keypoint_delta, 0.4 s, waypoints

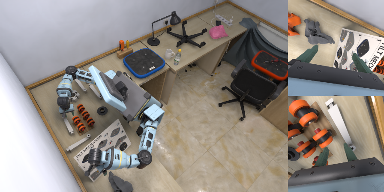R -541 1462 850, 0 100 0, -95 0 -32, 49. L -199 1282 364, 0 100 0, -73 0 68, 110. Base. Camera 2333, 6 80 60, 100 -7 0

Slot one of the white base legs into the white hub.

R504513417493500513508500483 L500500500501500501501500501 B500500500
